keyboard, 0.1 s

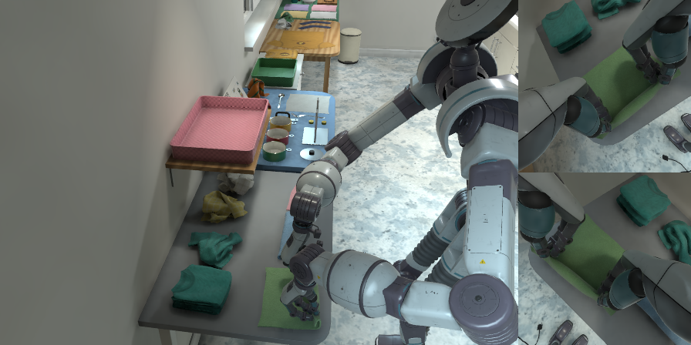R 153 1108 1050, 51 86 -2, -85 51 -12, 0, tips 22 44 155, 31 64 155, 6 60 154. L 146 1108 888, 51 86 -3, 83 -50 -22, 0, tips 21 -46 154, 29 -65 155, 5 -63 155. Base. Camera 1892, -1 56 83, 100 1 0

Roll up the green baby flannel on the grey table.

R> a5 f1 l2 L> a4 f1 l2
